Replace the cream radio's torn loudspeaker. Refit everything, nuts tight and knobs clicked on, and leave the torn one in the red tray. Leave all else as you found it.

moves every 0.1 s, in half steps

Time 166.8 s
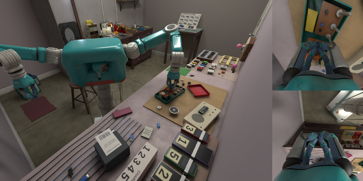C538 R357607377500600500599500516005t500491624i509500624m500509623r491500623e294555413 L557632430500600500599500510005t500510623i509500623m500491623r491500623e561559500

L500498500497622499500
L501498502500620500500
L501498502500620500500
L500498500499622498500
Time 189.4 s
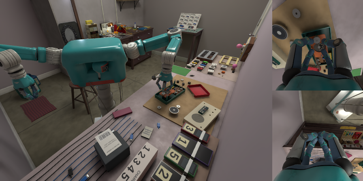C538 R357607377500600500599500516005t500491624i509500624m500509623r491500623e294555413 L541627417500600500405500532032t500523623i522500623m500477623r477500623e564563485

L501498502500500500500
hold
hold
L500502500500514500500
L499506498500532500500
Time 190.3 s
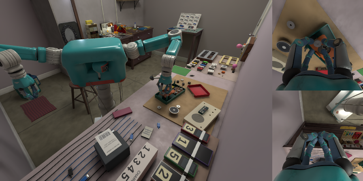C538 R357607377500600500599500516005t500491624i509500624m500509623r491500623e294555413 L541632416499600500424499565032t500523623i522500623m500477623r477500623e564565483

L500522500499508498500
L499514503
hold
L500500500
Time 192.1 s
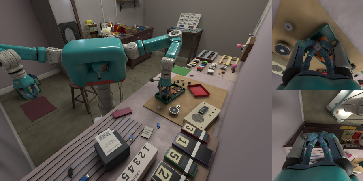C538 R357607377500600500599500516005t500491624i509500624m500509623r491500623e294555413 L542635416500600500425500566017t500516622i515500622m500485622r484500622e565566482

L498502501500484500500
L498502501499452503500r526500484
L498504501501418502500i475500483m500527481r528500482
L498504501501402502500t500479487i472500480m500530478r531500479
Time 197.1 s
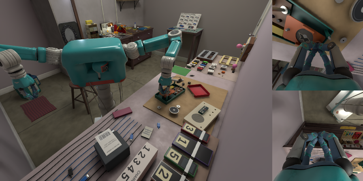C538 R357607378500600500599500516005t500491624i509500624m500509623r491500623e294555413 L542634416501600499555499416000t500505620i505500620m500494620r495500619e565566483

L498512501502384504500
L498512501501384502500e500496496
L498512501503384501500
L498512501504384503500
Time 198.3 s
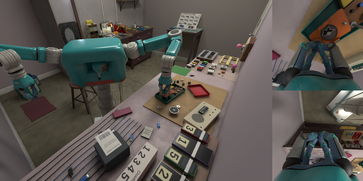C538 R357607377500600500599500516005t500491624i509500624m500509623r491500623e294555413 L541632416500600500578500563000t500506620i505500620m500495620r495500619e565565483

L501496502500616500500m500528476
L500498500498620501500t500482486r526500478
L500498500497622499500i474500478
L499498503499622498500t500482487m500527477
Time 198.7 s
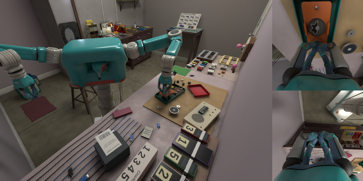C538 R357607377500600500599500516005t500491624i509500624m500509623r491500623e294555413 L541632416500600500598500479000t500506620i505500620m500495620r495500619e565565483

L499498503499622498500t500484489i477500482m500525480r523500482
L500498500500622500500t500491493i485500489m500516488r515500489e499496498
L500498500500622500500t500497498i494500496m500508495r506500496
L500496500497622499500t500503501i502500501m500499500r497500501
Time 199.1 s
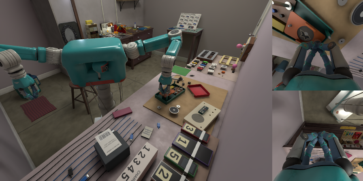C538 R357607377500600500599500516005t500491624i509500624m500509623r491500623e294555413 L541632416500600500544500410000t500507621i507500620m500493621r493500620e565565483

L499498503497620499500i502500501m500499500
L501498502499620498500
L501498502499622498500
L500498500500622500500t500489493i484500489m500516489r516500490
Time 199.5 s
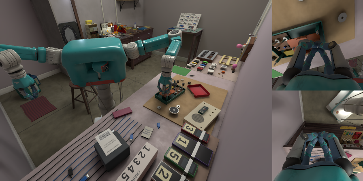C538 R357607377500600500599500516005t500491624i509500624m500509623r491500623e294555413 L542632416500600500467500405004t500509621i509500621m500492621r491500621e565565483

L498498501500622500500t500478484i471500474m500530474r529500475
L498498501498622501500t500477481i469500470m500532469r531500470
L499498503498620501500t500484488i477500481m500524480r523500481
L501496502499620498500t500490493i485500489m500516488r515500489e498492501
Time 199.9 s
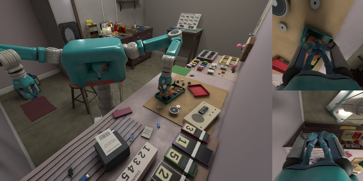C538 R357607377500600500599500516005t500491624i509500624m500509623r491500623e294555413 L541632416499600500403500477000t500506620i505500619m500494619r495500619e565565483

L501496502499622498500t500497498i493500496m500508495r506500496
L500496500497622499500t500503501i503500501m500498500r497500501
L501500502500620500500t500504501i504500502m500497501r496500502
L501498502500620500500
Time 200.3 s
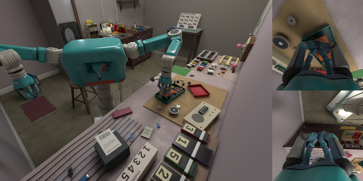C538 R357607377500600500599500516005t500491624i509500624m500509623r491500623e294555413 L542632416500600500421500562005t500510621i509500620m500491621r491500620e564565483

L498498501499622498500t500495497i494500496m500507496r506500496
L498498501497622499500t500483489i477500482m500524482r523500483
L500498500500622500500t500474480i467500467m500534467r533500468
L501498502500612500500t500481486i473500477m500527476r526500477
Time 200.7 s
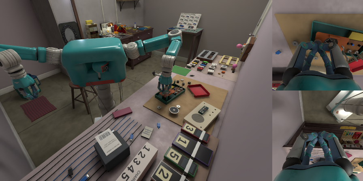C538 R357607377500600500599500516005t500491624i509500624m500509623r491500623e294555413 L541632416500600500499500600000t500505619i505500618m500495619r495500618e565565483

L500498500500572500500t500487492i481500486m500520485r518500486
Lt500494496i489500493m500512492r510500493
Lt500500499i498500499m500503498r502500499
L499498503t500504502i505500503m500496502r495500503
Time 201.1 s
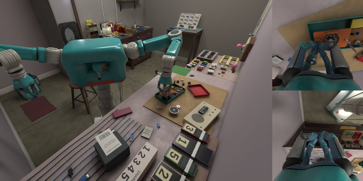C538 R357607377500600500599500516005t500491624i509500624m500509623r491500623e294555413 L541632416500600500520500598001t500508620i507500619m500493620r493500619e565565483

Li504500502r496500502
Lt500502501
Lt500494497i491500495m500509495r508500495
Lt500482488i475500481m500525481r525500481
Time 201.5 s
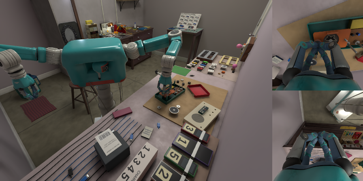C538 R357607377500600500599500516005t500491624i509500624m500509623r491500623e294555413 L541632416500600500520500598001t500507620i507500619m500493620r492500619e565565483

L500504500t500474478i466500466m500534465r534500466
L500516500t500480483i472500473m500529472r528500474
L498516501500466500500t500486489i478500482m500522481r521500483
L499506503500416500500t500492494i485500490m500514490r513500491
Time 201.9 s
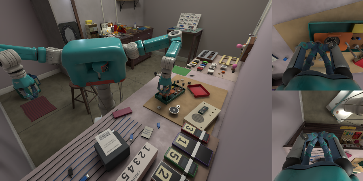C538 R357607377500600500599500516005t500491624i509500624m500509623r491500623e294555413 L541634416500600500502500600000t500505618i506500619m500495619r494500618e565566483

L499502503500386500500t500499499i494500497m500506497r504500498
L499502503501380502500t500505502i504500502m500496502r495500503
L499504503501378502500t500502501i499500500m500501500r500500501
L499504503501376502500t500499500i496500499m500503499r503500499e499496498
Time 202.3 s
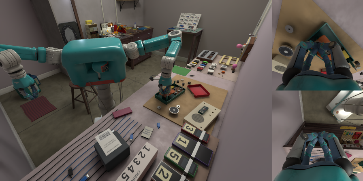C538 R357607377500600500599500516005t500491624i509500624m500509623r491500623e294555413 L541634416500600499424500565001t500508619i508500620m500493620r492500619e565566483

L499504503503378501500t500497500i494500498m500506498r506500498
L499504503503378501500t500496499i492500497m500507497r507500497
L499504503501378502500t500495498i491500496m500509496r508500496
L498506501501378502500t500495498i490500495m500510495r510500496
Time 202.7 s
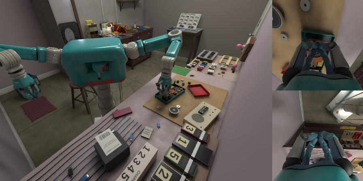C538 R357607377500600500599500516005t500491624i509500624m500509623r491500623e294555413 L541634416500600500400500492000t500507620i507500620m500493620r493500620e565565483

L498506501501376502500t500494497i489500494m500511494r511500495
L498506501501376502500t500493497i488500493m500513493r512500494
L500506500503378501500t500492496i486500492m500514492r513500492
L500506500503378501500t500491495i485500491m500515491r514500491
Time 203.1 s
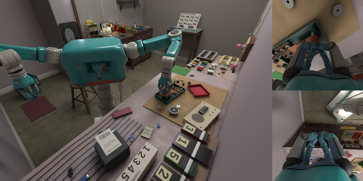C538 R357607378500600500599500516005t500491624i509500624m500509623r491500623e294555413 L541633416500600500444500417000t500506620i507500620m500494620r493500620e565566483

L501506502501378502500i484500490m500516490r516500490
L499506503501376502500t500490494i483500489m500517489r517500489e497494499
L499506503503376501500t500489493i482500488m500518488r518500488
L499506503503378501500t500488493i481500487m500519487r519500487
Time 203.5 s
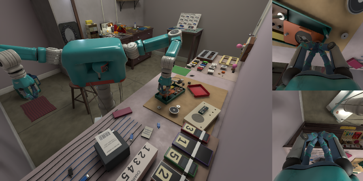C538 R357607377500600500599500516005t500491624i509500624m500509623r491500623e294555413 L541633416500600499530499405000t500506620i506500620m500494620r494500620e564565483

L501506502503378501500t500488492i480500486m500520486r520500486
L499506503503376501500t500487492i479500485m500521485r521500485
L499506503503378501500t500486491i478500484m500522484r521500484
L500506504501378502500t500486490i477500483m500523483r522500483
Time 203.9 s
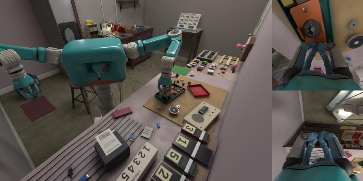C538 R357607377500600500599500516005t500491624i509500624m500509623r491500623e294555413 L541633416500600499597500475000t500505620i506500620m500495620r494500620e565565483

L500506504501376502500t500485490i476500482m500524482r523500482
L500506504503376501500t500484489i475500481m500524480r524500481
L497506504504378503500t500484488i475500480m500525479r525500480
L497506504502380504500
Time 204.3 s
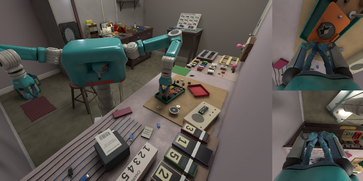C538 R357607377500600500599500516005t500491624i509500624m500509623r491500623e294555413 L542633416500600500580500560000t500505620i506500620m500495620r494500620e565565483

L497498504501414502500t500484489m500525480r524500481
L497486504501462502500
L498484501500526500500
L500488500499582498500m500524480
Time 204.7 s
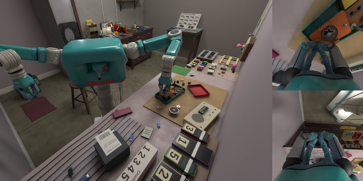C538 R357607377500600500599500516005t500491624i509500624m500509623r491500623e294555413 L541632416500600500574500567000t500505620i506500620m500495620r494500620e565565483

L500496500499612498500t500485489i476500481m500524481r523500482
L501498502500620500500i477500482m500523482e499494498
L501498502500620500500t500486490i477500483r522500483
L500496500497620499500m500522483
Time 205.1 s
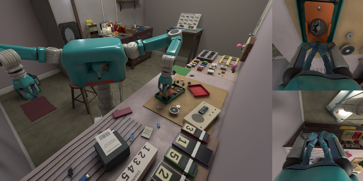C538 R357607377500600500599500516005t500491624i509500624m500509623r491500623e294555413 L541631416500600500599500486000t500505620i506500620m500495620r494500620e564564483

L498498501497622499500t500489493i482500488m500518488r518500488
L499498503499622498500t500496497i491500495m500509495r508500495
L499498503499622498500t500503501i501500500m500499500r499500501
L501498502500622500500
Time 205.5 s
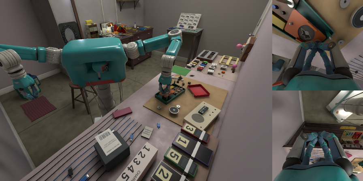C538 R357607377500600500599500516005t500491624i509500624m500509623r491500623e294555413 L541632416500600500559500420000t500507621i507500621m500493621r493500621e565565483

L500498500500622500500
L500498500499622498500
L498498501497620499500t500494497i490500495m500510495r509500495
L499496503498620501500t500485490i478500484m500522484r521500484
